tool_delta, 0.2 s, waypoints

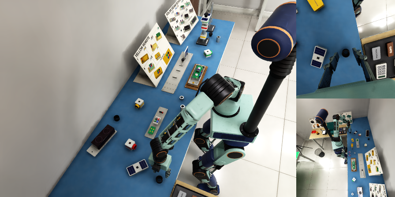R -24 1157 447, 0 100 0, 90 0 -44, 56. Base. Camera 2036, -6 77 63, 100 8 0

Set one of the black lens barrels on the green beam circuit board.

R487503503500499497500 B500500500
